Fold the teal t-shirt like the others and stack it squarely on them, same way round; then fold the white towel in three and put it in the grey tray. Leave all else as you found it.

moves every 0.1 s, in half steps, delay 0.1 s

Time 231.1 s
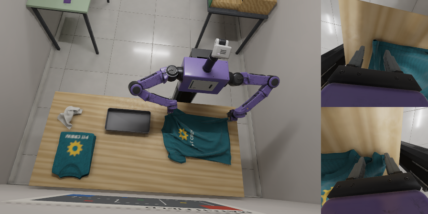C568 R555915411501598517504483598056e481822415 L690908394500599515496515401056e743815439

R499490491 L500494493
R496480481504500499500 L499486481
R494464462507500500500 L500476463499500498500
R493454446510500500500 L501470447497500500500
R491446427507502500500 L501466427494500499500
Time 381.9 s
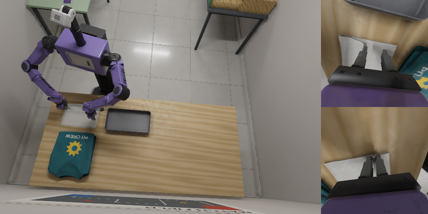C568 R328922410500600501504499600015e270857470 L395910387500600500496500400042e460803395

hold
R501500502500500500497
hold
R500500500500500500497
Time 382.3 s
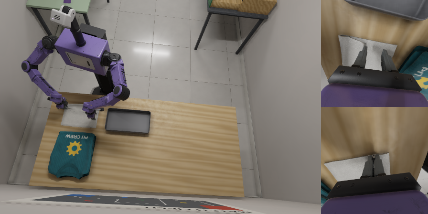C568 R328922410500600501504499600008e270857470 L395910387500600500496500400042e460803395

hold
hold
hold
R500496500
R500492500498500501507
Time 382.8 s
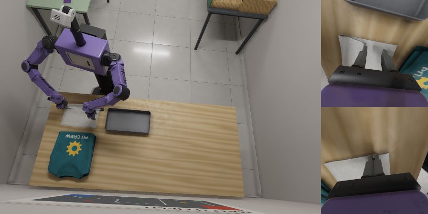C568 R328922410500600501504499600005e270857470 L395910387500600500496500400042e460803395

R500486497
R499480496
R499476491
R498476487
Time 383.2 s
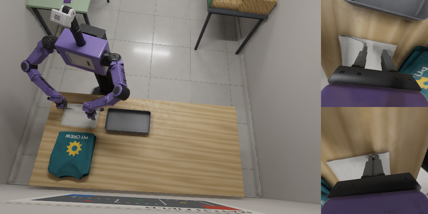C568 R328920410500600500504500600005e270856470 L395910387500600500496500400042e460803395

R499480481
R498486474
R498494474e509504486
R500502476
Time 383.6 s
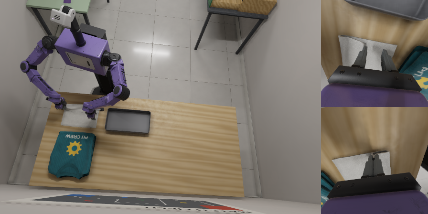C568 R327917407500600500504500600005e270855468 L395910387500600500496500400042e460803395

R499508481
R499510486
hold
hold
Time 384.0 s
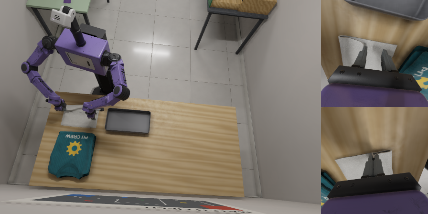C568 R327918404500600500504500600005e271856466 L395910387500600500496500400042e460803395

hold
hold
R500500500500500500536
hold
hold
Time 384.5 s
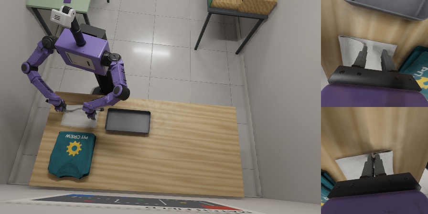C568 R327918403500600500504500600025e272856466 L395910387500600500496500400042e460803395

hold
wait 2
R499502513
R500504524
R500506524
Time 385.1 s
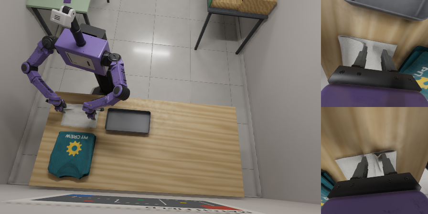C568 R327918404500600500504500600041e272856466 L395910387500600500496500400042e460803395

hold
R500502507
hold
hold
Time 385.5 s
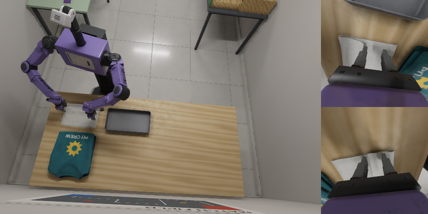C568 R327919406500600500504500600041e270856467 L395910387500600500496500400042e460803395

R500500500502500499495
hold
R500500500500500500495
R500500500500500500495
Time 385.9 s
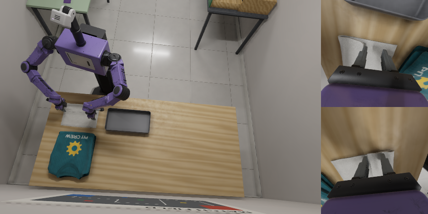C568 R327919407500600501504499600033e270856467 L395910387500600500496500400042e460803395

R500500500500500500495
R500500500500500500495
R500500500500500500495
R500498500500500500495
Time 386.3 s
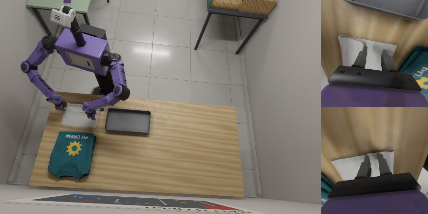C568 R327919406500600500504500600023e270856467 L395910387500600500496500400042e460803395

R501498502500500500495
R501500502500500500495
R501500502500500500495
R500500500500500500495
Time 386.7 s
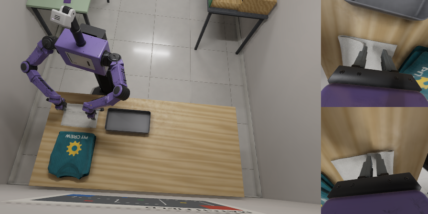C568 R327919407500600500504500600013e270856467 L395910387500600500496500400042e460803395

R500500500500500500496
R500500500500500500497
R500500500500500500497
hold
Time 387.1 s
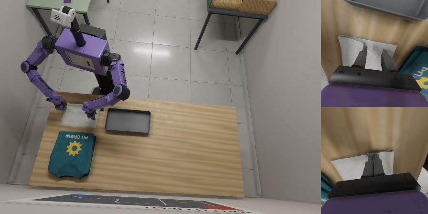C568 R327919407500600500504500600000e270856467 L395910387500600500496500400042e460803395

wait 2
R500490497500500500540e501502502 L500500497
R500482493500500500540 L500500493
R501468487500500500534 L499502486
R501460477 L499502481
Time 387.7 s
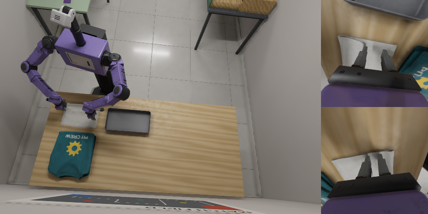C568 R327918406500600500504500600038e270856467 L395910387500600500496500400042e460803395

R501464467 L500504476
R500474456e514494472 L500504473
R499488444e524500468 L500506470
R499494434e530504463 L499508471
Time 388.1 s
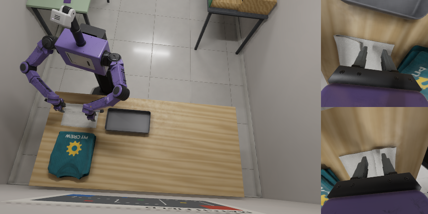C568 R327913402500600500504500600041e271854464 L395911384500600500496500400042e459803395

R497498428e532502459 L499512471
R497500425e535500457 L500514473
R499504427e537500458 L500518473
R499512431e538502464 L500522476
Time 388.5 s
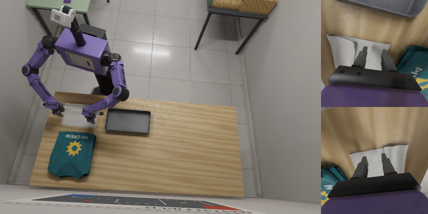C568 R327912393500600501504499600041e276854458 L394912380500600500496500400042e458805395

R498530440 L499530478
R498544450 L500538483
R498552464 L499542488e485532493
R499552481e524518495 L500544493e489534495
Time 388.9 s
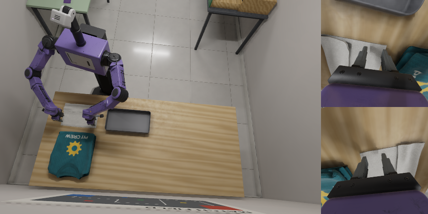C568 R327915382500600501504499600041e282855452 L394916376500600500497500400042e457808394

R500546493 L500540497
R500538500 L500534500
hold
hold
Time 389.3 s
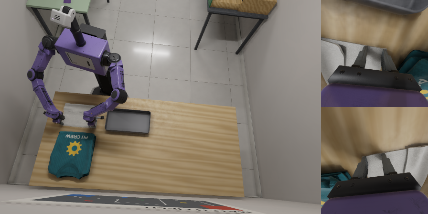C568 R327923379500600501504499600041e286857451 L394923375500600500496500400042e455813393

L500504500500500500497
hold
R500506500
hold
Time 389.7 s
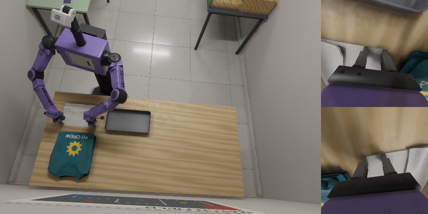C568 R327924379500600500504500600041e286857451 L394924375500600500497500400039e455813393

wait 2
R500506500500500500497 L500504500500500500497
hold
R498506501500500500497 L500504500500500500497
hold
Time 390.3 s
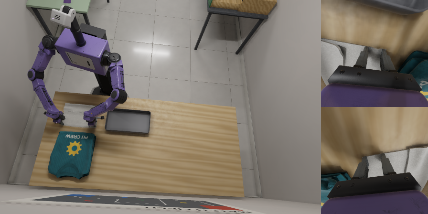C568 R327924379500600500504500600038e286857451 L394924375500600500497500400036e455813393

R498506501500500500497 L500504500500500500497
hold
R500506500500500500497 L500504500500500500497
hold
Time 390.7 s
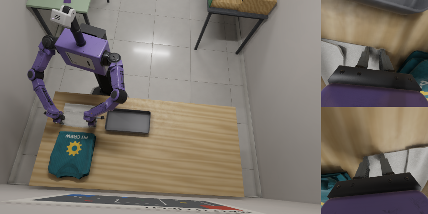C568 R327924379500600500504500600033e285857451 L394924375500600500497500400031e455813393

R500506500502500499497 L500504500502500499497
hold
R498506501502500499497 L500504500502500499497
hold
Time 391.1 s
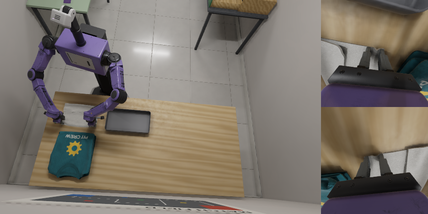C568 R327924379500600500504500600028e286857451 L394923375500600500497500400026e455813393

R498506501500500500497 L500504500500500500497
hold
R498506501501500502497 L500504500500500500497
hold
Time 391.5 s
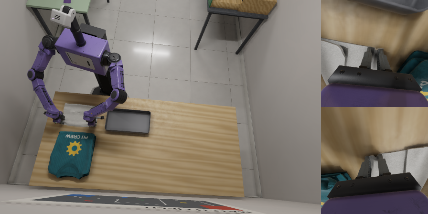C568 R327924379501600500504500600023e285857451 L394923375500600500497500400020e455813393

R500506500501500502497 L502504499500500500497
hold
R500506500500500500497 L502504499500500500497
hold
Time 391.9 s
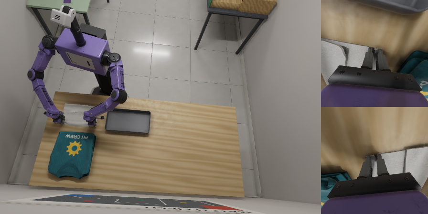C568 R327924379500600500503500600018e286857451 L394923375500600500497500400015e455813393

R498506501500500500497 L500504500500500500497
hold
R498506501500500500497 L500504500500502500497
hold
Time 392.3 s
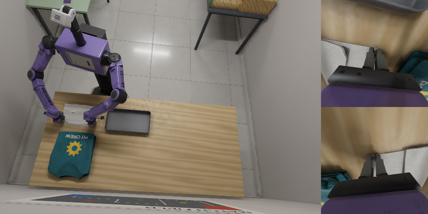C568 R327924379500600500503500600013e285857451 L394924375499600500497500400010e455813393

R498506501502500499497
L500504500502500499500
L500504500502500499497
hold
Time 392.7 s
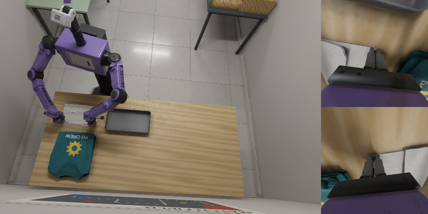C568 R327924379500600499503501600009e285857451 L394924375499600500496500400007e455813393

R498506501501500502497
hold
hold
L500504500500500500507
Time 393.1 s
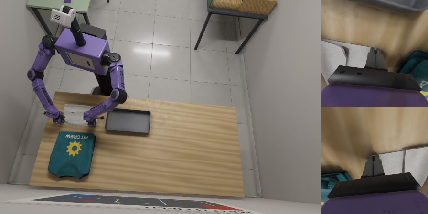C568 R327923379500600500503500600006e285857451 L394924375500600500496500400005e455813393

hold
hold
hold
R498500501500502500500 L500498500499500498490
R498492501497502500500 L500490500497500500500
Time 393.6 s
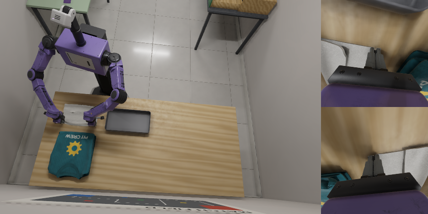C568 R327923379500600500503500600006e285857451 L394924375500600500496500400005e455813393

R500478503494502499500 L501476502494500499500
R499466506491500501490e481496514 L501464504490500500500
R501452509488500501500e474494519 L501452509486500501500
R499446513484500502500e469494525 L501448514483500500500
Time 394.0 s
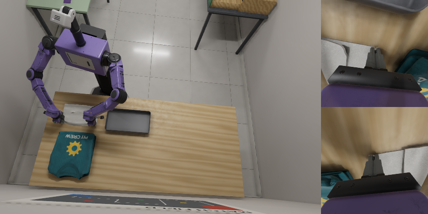C568 R326921379500600497504503600004e283856452 L394921375500600498496498400005e455811393

R500444520478500501500 L501446522478500501500e517454510
R500446527476500500500 L500446527476500500500e515454511
R502454536473500500500 L502454536473500500500e511462509
R502462543471500501500 L502462543471500501500e503464508
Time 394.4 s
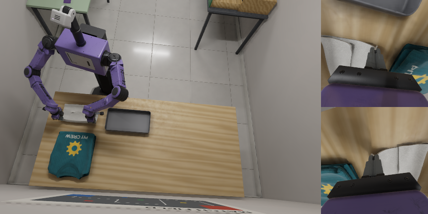C568 R327913382499599487504513599004e278856457 L394913377499599487496487401005e458804395

R502474550471500501500 L501472549470500500500e492474503
R501482552471500501500 L502482550471500501500
R502488550473500500500 L502488550473500500500
R503492548476500500500 L500492547476500500500
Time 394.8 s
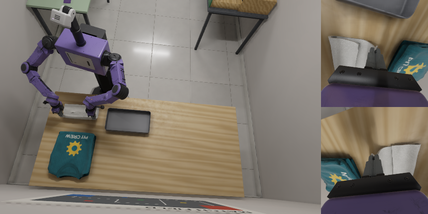C568 R327908389499596472504528596004e271855466 L395908384499596472496472404005e458799395

R502494540480500500500 L499494540481500501500
R501496532486500501500 L501496532486500501500
R501498519
L501500509494500499500
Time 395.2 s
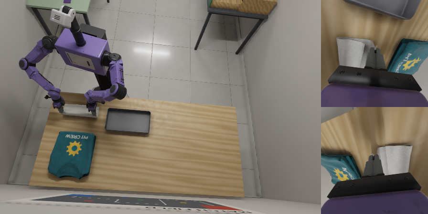C568 R327906395498592461504539592004e266854473 L395906391498592461497461408005e455799395

hold
hold
hold
hold
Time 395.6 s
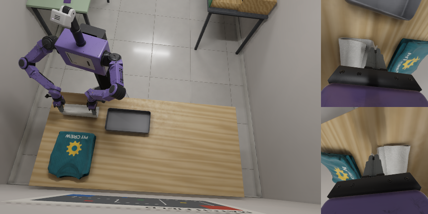C568 R327906396498592460504540591004e266854474 L395906392499591460497460409004e454799395

hold
hold
R498502501 L500500500
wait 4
R499500506497500500500 L499502506498500501500
R499502513494500499500 L501504512496500501500
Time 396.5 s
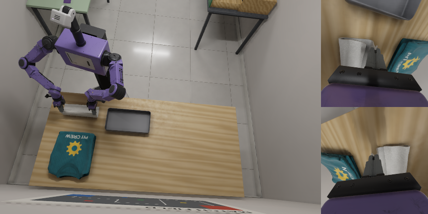C568 R327907397498592460504540592004e265854475 L395906392499591459497459409004e453799395

R499506523490500500500 L501506522491500501500
R500510530488500501500e490504537 L501510529488500501500
R500516537486500501500e487504544 L502516536486500501500
R499520543484500502500e487504549 L502522540484500499500
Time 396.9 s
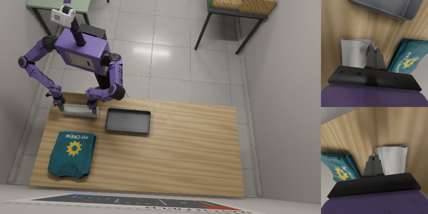C568 R327907399498590456504544590004e264854478 L395907395498590457497456410004e452800394

R500526544483500500500e487500549 L502526540483500500500
R502528543483500500500e488500548 L499528540483500500500
R501530539484500499500e492500543 L502530536484500502500
R502532533486500501500 L501530532486500501500
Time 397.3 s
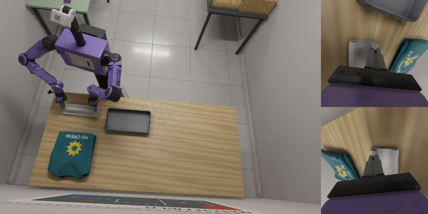C568 R327911406498586449503551586004e262854485 L395911401498586449497449414004e445805392

R500528524 L500528524488500501500
R500522517491500501500 L500522517
R500514510 L500514510494500499500
hold
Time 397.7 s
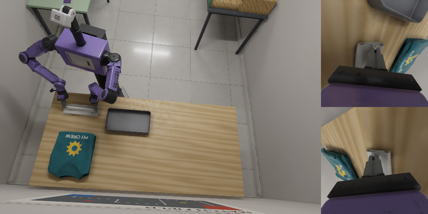C568 R327915410498583444503556583004e262855490 L395915405498583444497444418004e439812392

hold
hold
hold
R500498493 L502500493
R499498488 L503498488
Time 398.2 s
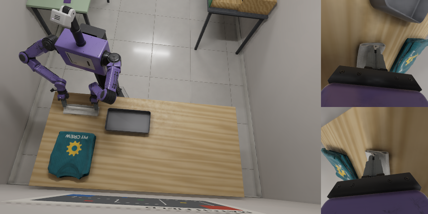C568 R327916411498582443503557582004e262855491 L395916406498582443497443418004e437814392

R501498487 L502498486
hold
hold
hold
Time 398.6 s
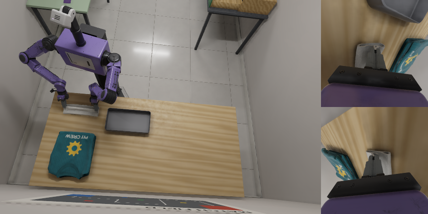C568 R327916409498582443503557582004e262855490 L395916404498582443497443418004e438813392

R500498500
hold
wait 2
R500500500500500500524 L500500500500500500524
hold
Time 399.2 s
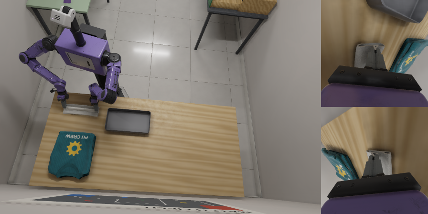C568 R327916409498582443503557582006e262855489 L395916404498582443497443418004e438813392

hold
R500500500
hold
hold
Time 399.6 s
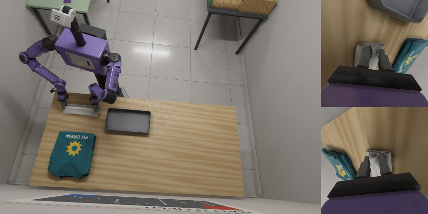C568 R327916409498582443503557582028e262855489 L395916404498582443497443418029e438813392

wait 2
R500500500504500499500 L500500500503500500500
R500500503507500500500 L500502500508500501500
R500502503514500499500 L500504500516500501500
R501502504519500499500 L500506500522500499500
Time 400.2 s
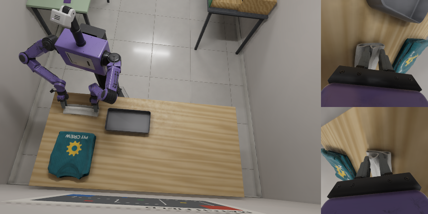C568 R327916409498583445503555583028e262855489 L395916404498583444497444417028e439812392

R502502506524500500500 L501506502529500499500e537478503
R501502509529500499500 L502506503533500498500
R501504512532498499500 L500504507536500498500
R501504514533498498500e508502474 L500502510534500500500
